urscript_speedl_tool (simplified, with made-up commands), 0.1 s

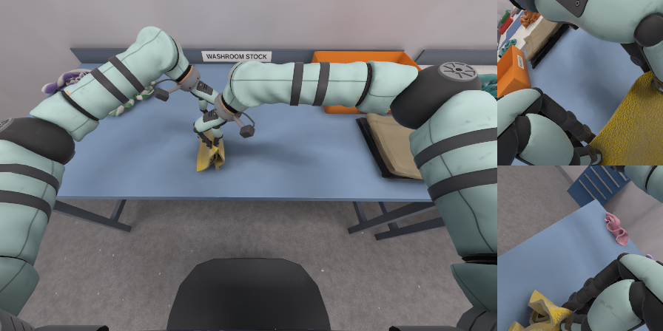R -105 360 291, -6 100 0, -100 -6 0, 1, tips 10 26 105, 18 39 104, 3 41 107. L -105 360 390, -6 100 0, -100 -6 0, 1, tips 14 -27 105, 19 -43 106, 3 -40 103. Base. Head 0 46. Camera 1275, 0 85 53, 100 0 0

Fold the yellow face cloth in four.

right: speedl(in_tool([-0.009, -0.094, 0.009, -0.20, -0.03, 0.00]), a=5)
right: rq_move(254)
right: set_thumb([0.000, 0.000, 0.000])
right: set_index([0.000, 0.000, 0.000])
right: set_middle([0.000, 0.000, 0.000])
left: speedl(in_tool([0.001, -0.092, 0.012, -0.15, 0.04, 0.01]), a=5)
left: rq_move(255)
left: set_thumb([0.000, 0.000, 0.000])
left: set_index([0.000, 0.000, 0.000])
left: set_middle([0.000, 0.000, 0.000])
set_base([0.000, 0.000, 0.00])
set_head([0.00, 0.00])
